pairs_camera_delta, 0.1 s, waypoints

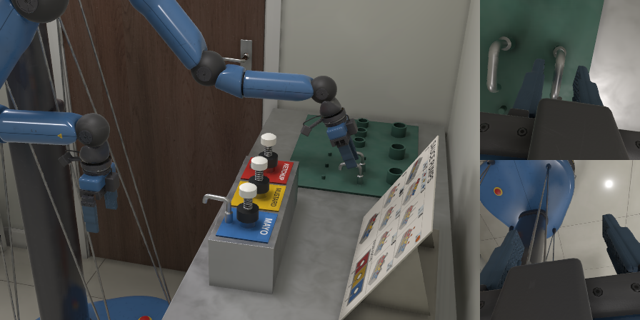R -328 131 1524, -1 88 47, -25 45 -86, 94. L 315 0 1805, 41 85 33, -25 45 -86, 36. Base. Camera 925, 1 -88 -47

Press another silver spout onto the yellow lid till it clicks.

R: position x=+0 y=+0 z=+0 | L: position x=+5 y=+11 z=+5 rotation rx=+0.3 ry=-0.3 rz=+0.4 | base forward=+0 left=+0 turn_left=+0.0
